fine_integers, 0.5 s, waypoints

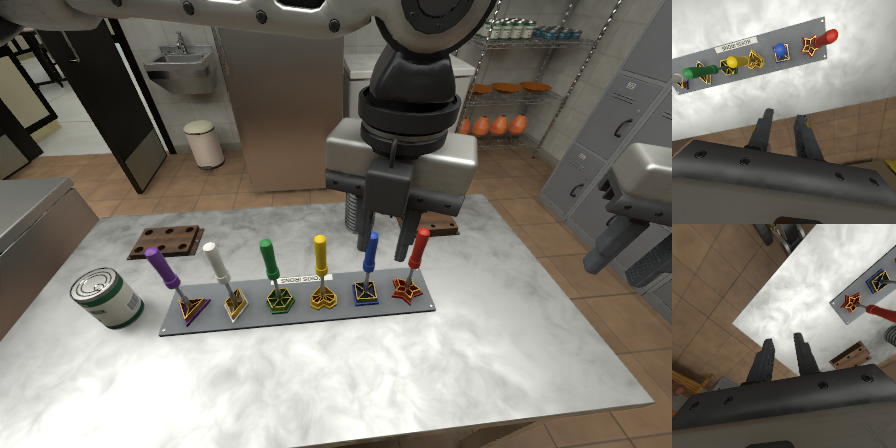R 317 -286 230, 0 0 -100, 39 92 0, 28. L 324 -36 245, 1 0 -100, -30 -95 0, 30. Base. Head 3 43. Camera 123 4 458, 73 4 -68, 5 -100 0
31679,-28611,22951,6247,30749,54,2807,32393,-3609,24529,-31038,4757,-112,3006,0,0,0,511,7493

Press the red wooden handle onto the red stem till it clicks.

31684,-28614,22885,6245,30753,41,2807,31083,-2578,23229,-31022,4752,-12,3006,1,1,4,508,7490
